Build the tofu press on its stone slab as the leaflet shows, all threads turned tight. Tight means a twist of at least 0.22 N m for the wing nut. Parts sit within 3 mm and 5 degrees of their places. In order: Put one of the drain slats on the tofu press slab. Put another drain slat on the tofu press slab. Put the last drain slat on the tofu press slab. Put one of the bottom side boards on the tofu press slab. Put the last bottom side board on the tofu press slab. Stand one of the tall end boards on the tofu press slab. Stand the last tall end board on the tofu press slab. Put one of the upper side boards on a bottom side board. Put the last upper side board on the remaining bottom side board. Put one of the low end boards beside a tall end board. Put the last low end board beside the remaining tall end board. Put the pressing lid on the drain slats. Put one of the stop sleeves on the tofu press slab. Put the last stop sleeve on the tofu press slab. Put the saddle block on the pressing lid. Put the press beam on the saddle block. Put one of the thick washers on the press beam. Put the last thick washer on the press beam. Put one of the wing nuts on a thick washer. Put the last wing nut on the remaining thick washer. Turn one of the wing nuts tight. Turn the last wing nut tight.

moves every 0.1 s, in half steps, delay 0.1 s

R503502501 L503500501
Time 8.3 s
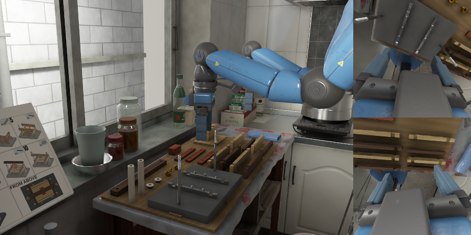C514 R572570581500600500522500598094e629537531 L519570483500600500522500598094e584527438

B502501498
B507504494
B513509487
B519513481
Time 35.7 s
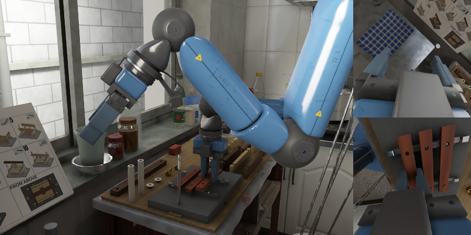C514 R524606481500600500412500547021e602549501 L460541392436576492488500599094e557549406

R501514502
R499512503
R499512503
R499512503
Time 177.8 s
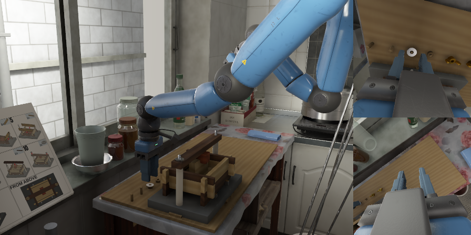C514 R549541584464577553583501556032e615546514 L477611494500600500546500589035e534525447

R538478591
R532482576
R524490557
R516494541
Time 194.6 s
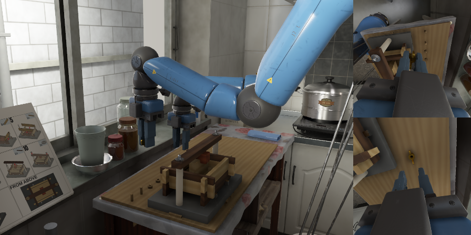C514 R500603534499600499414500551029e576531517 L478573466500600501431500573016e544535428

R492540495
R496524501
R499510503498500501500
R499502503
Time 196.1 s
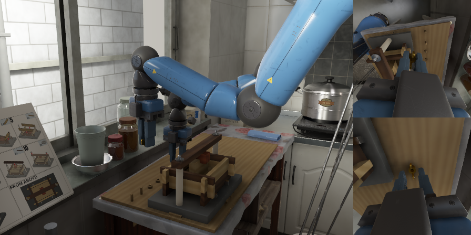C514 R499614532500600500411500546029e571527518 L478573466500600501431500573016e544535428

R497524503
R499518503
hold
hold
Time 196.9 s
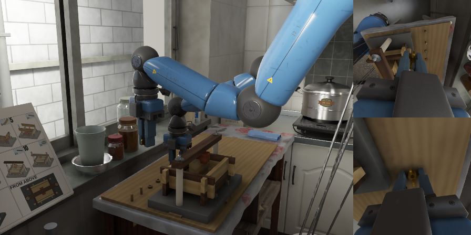C514 R499618532500600500411500546027e569526518 L478573466500600501431500573016e544535428

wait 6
R499504503
hold
hold
R499484503
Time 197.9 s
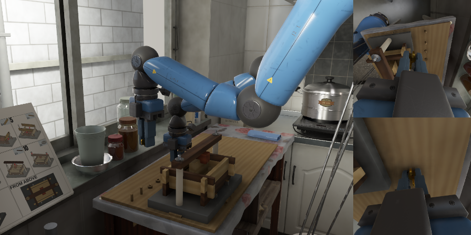C514 R499618532500600500411500546016e569526518 L478573466500600501431500573016e544535428

R499460503
R499432503
R499410503 L501500502
R501396502
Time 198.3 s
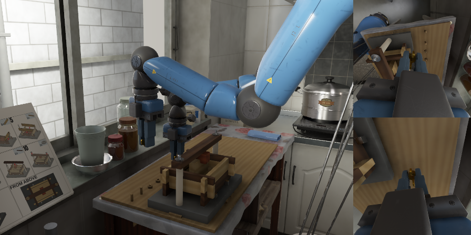C514 R499604532499600500411499546016e576530517 L478573466501600501431500573016e544535428

R503390501
R504394499
R506406498
R514420492
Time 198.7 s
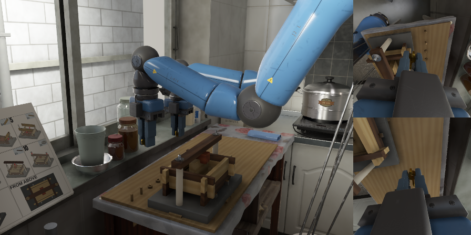C514 R500581532499600500411499546016e578532516 L478573466500600501431500573016e544536428

R525434486499498498500
R534458478
R537482475500496500500
R527506481
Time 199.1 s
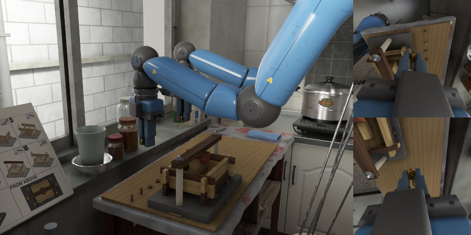C514 R507570527499600500411499545016e582535514 L478573466501600501431500573016e544536428

R513520490
hold
R499508503
hold
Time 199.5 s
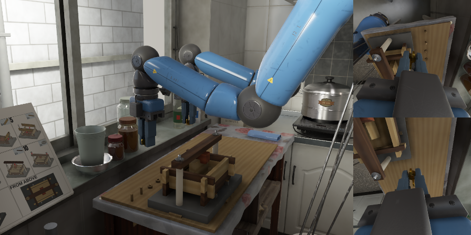C514 R509573525499600500410499544016e585536513 L478573466500600501431500573016e544536428

hold
B499500500
B490500500
B475500500
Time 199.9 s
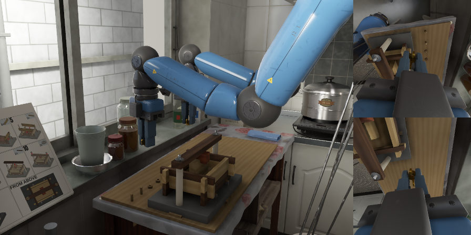C514 R509573525500600500410500544016e586536512 L479573466501600501431500573016e545536428

B460500500
B453500500
L514492497 B453500500
B462500500
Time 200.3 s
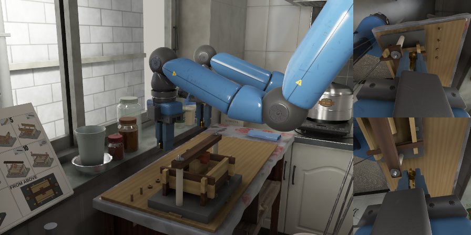C514 R528572516499600500410499544016e603536504 L497572458500600501431499573016e563536420

R493506505 B478500500
hold
hold
hold
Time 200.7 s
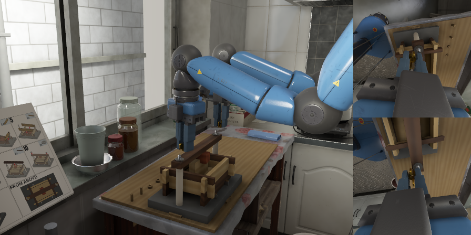C514 R533572514499600500410499544016e608536502 L502572455500600501431499573016e568536417

hold
hold
hold
hold
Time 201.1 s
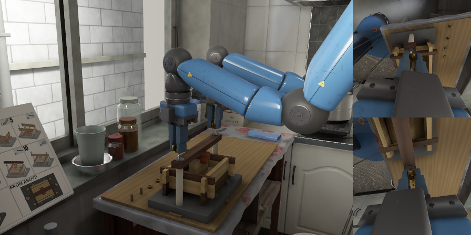C514 R532572514499600500410499544016e608536502 L502572456500600501431500573016e567536418

hold
hold
hold
R493508505 L493508505 B500500500
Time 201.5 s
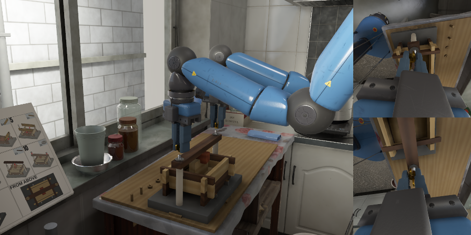C514 R532573515500600500410500544016e608536502 L501573456501600501431500573016e568536417

R495508504 L495510504498500501500
R497508503 L495508504
R497508503 L494508507
hold
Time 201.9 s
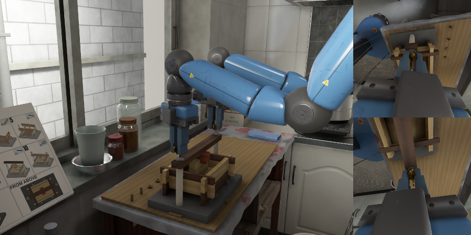C514 R531574515499600500410499544016e607535502 L501575456500600500431500573016e567535418

hold
R495504504
hold
hold
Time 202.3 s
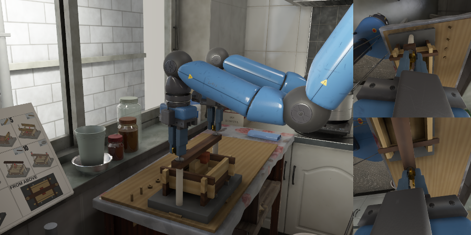C514 R530575515500600500410500544016e607535502 L500575457500600500431500573016e567535418

hold
R501500504 L501500502
R501500504 L501502502
hold
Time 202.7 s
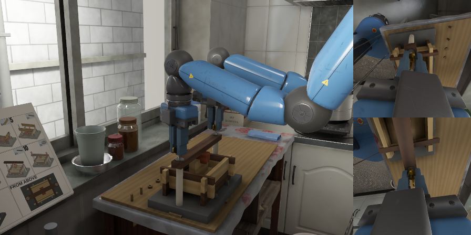C514 R531574515499600500410499544016e607535502 L500575456500600500431500573016e567535418

L499502503
hold
hold
R501504502 L501502502
R502508499497502499500 L503506501
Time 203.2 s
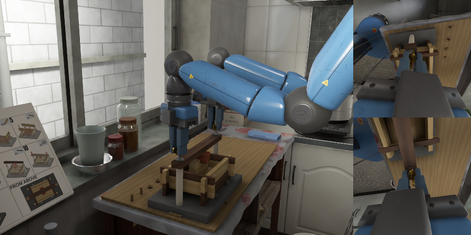C514 R531575515499600500410499544016e608535502 L501575456500600500431500573016e567535418

R502512499 L503510501
R501512502 L499512503
R501512502 L499510503
R499512503 L499510503
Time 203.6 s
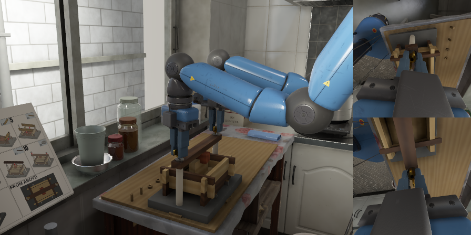C514 R532577514500600499411500545016e608536502 L501577456500600500431500573016e568535418

R499510503 L499508503501502502500
hold
R499508503500500500500
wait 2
R499508503500546500500 L499506503498546501500
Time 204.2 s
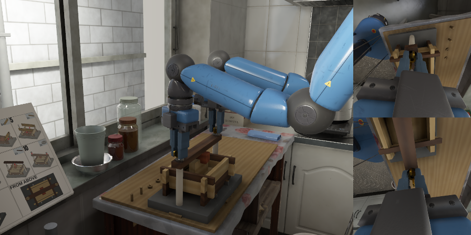C514 R532577515499600499411500545016e608536502 L501577456499600501432499573016e568536417

R499508503500592500500 L499506503498592501500
R499508503499610498500 L499506503499608498500
R499506503499610498500 L499506503499610498500
R501506502499612498500 L499506503498612501500
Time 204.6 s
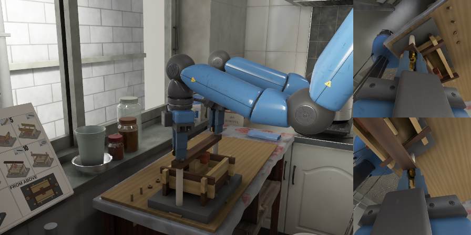C514 R532577515499600500456500590016e608536502 L501577456500600501489499599016e568536417

R501508502499604498534 L499506503498604501534
R500508500499564498500 L499506503500564500500
R500508500499524498500 L499506503500524500500
hold
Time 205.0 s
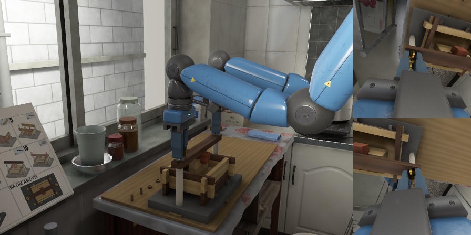C514 R532577515499600500514500599016e608536502 L501577456499600501547500588016e568536417

hold
hold
L499500503
R500500504
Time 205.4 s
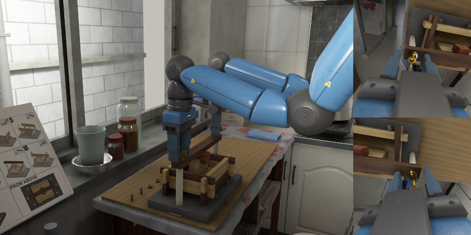C514 R532578514500600500515500599050e608536502 L501578456500600501547500588050e568536417

R495498508 L497498508
R471490531 L483490539
R453482555500498500500 L473482568499498498500
R471488563498490501500 L492486568499490498500
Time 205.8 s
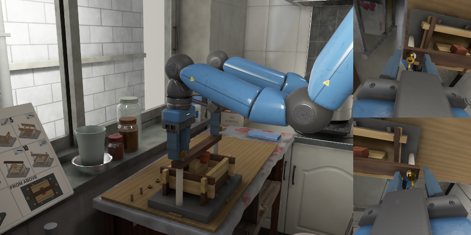C514 R528576518500600500515500599050e603533505 L499576461499600501547500588050e564532422

R507500555498480501500 L522498550500480500500
R545502534500474500500 L552500518501474502500
R569500512502472499500 L568500488500474500500
R560502489502474499500 L552500469500474500500
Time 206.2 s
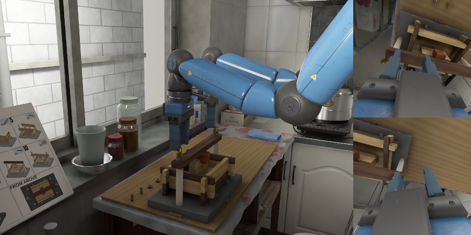C514 R531575527500600499499501600050e608535507 L505575468499600500533500594050e569535422

R534502472501474502500 L521500462500474500500
R504504460500474500500 L489504461499472498500
R477506457499474498500 L464506467499472498500
R443504464499474498500 L435506482499474498500
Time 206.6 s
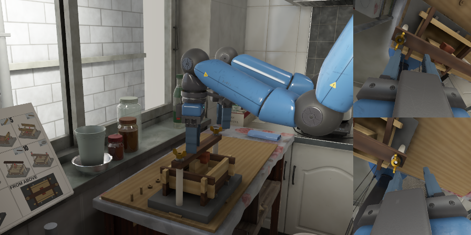C514 R538575521499600500479500598049e611537503 L508574460500600500514500599050e571537418

R421504473500474500500 L416504500500474500500
R427502494498474501500 L428502519500474500500
R449502518498474501500 L456502535500476500500
R471502537498474501500 L483502545499476503500
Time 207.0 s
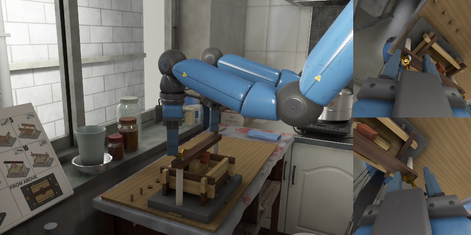C514 R523575516500600500460500592050e600531504 L494575460501600500493500600050e560530422

R494502545500474500500 L507500546499474503500
R524502551501474502500 L539500539500474500500
R550502545501474502500 L562502527500474500500
R554504524500474500500 L557504503500474500500
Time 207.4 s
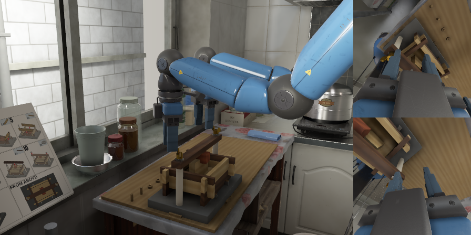C514 R524575525499600500443500582050e602532507 L498575468500600500474500597050e564532425

R543504496500474500500 L538502481500474500500
R527502470500474500500 L513502463500474500500
R510502453499474498500 L493504454500474500500
R479504442499474498500 L461504449499474498500
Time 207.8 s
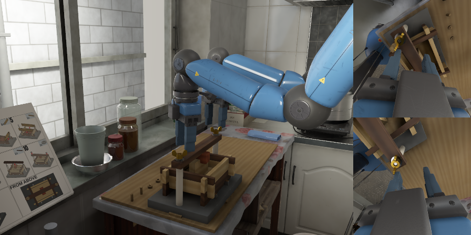C514 R533575523499600500428500569049e608535505 L505575464499600500456499590049e569535420

R454502436500474500500 L435502455499474498500
R444502455500474500500 L431502478500474500500
R447504486500474500500 L444504505500474500500
R456502513498474501500 L462502528500474500500
